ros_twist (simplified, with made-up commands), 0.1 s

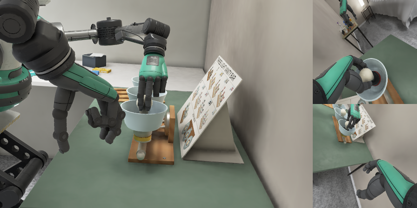R 425 -442 232, 1 -1 -100, 74 67 0, 62, tips 14 8 124, 23 85 125, 6 85 126, -10 40 66, -22 39 60. L 503 -43 171, -1 0 -100, 1 100 0, 32, tips 17 -22 125, 25 -69 126, 5 -68 125, -11 -43 56, -22 -42 51. Base. Camera 533 -945 457, 0 95 -30, 100 2 6

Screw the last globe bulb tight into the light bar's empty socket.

right_twist: {linear: {x: 0.000, y: 0.000, z: 0.000}, angular: {x: 0.00, y: 0.00, z: 0.00}}
right_gripper: {position: 0.062}
right_thumb: {thumb_x: 0.000, thumb_y: 0.000, thumb_z: 0.000}
right_index: {index_x: 0.000, index_y: 0.000, index_z: 0.000}
right_middle: {middle_x: 0.000, middle_y: 0.000, middle_z: 0.000}
right_ring: {ring_x: 0.000, ring_y: 0.000, ring_z: 0.000}
right_little: {little_x: 0.000, little_y: 0.000, little_z: 0.000}
left_twist: {linear: {x: 0.000, y: 0.000, z: 0.000}, angular: {x: 0.00, y: 0.00, z: 0.00}}
left_gripper: {position: 0.033}
left_thumb: {thumb_x: -0.001, thumb_y: 0.012, thumb_z: 0.000}
left_index: {index_x: 0.010, index_y: -0.013, index_z: 0.002}
left_middle: {middle_x: -0.001, middle_y: -0.021, middle_z: 0.001}
left_ring: {ring_x: 0.000, ring_y: 0.000, ring_z: 0.000}
left_little: {little_x: 0.000, little_y: 0.000, little_z: 0.000}
cmd_vel: {linear: {x: 0.000, y: 0.000}, angular: {z: 0.00}}
